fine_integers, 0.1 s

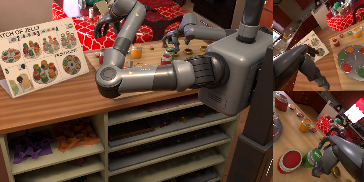R 598 -271 94, 0 -2 -100, 99 -16 0, 27, tips 17 16 108, 27 76 109, 6 45 65, -13 42 58. L 578 184 287, 0 0 -100, -100 0 0, 96, tips 17 13 122, 29 -106 123, 6 -107 125, -18 -107 121. Base. Camera -437 1033 870, 59 -60 -54, -69 -72 4
59824,-27102,9357,23805,20304,-130,2746,1736,1628,10803,2661,7562,10877,560,4486,6513,-1345,4189,5762,57794,18412,28672,22212,-22212,-5,9600,1685,1264,12196,2906,-10598,12349,560,-10690,12459,-1799,-10703,12099,0,0,0

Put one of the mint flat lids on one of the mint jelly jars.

59842,-27104,8640,23800,20297,-114,1220,1811,1954,10706,2663,7078,10758,560,4488,6505,-1332,4193,5754,57768,18430,28684,22213,-22208,5,9600,1684,1264,12196,2906,-10598,12349,560,-10691,12459,-1799,-10703,12099,2,-4,0
